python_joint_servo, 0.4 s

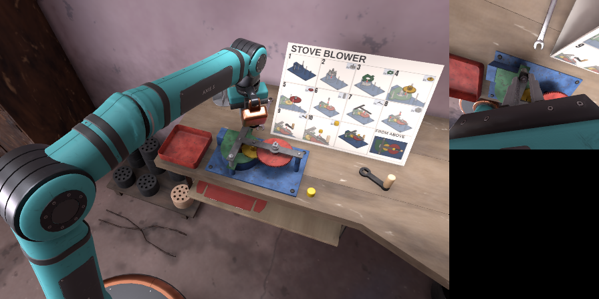R joints -2 12 92 0 77 133, 772 20 905, 0 0 -100, 75 -66 0, 20. Camera 235 -382 1583, 45 44 -77, 63 -78 -7
arm.servo_j([-0.028, 0.203, 1.597, 0.001, 1.338, 2.322])
arm.gripper.move(0.020)

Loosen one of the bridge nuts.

arm.servo_j([-0.027, 0.204, 1.595, 0.002, 1.342, 2.208])
arm.gripper.move(0.000)
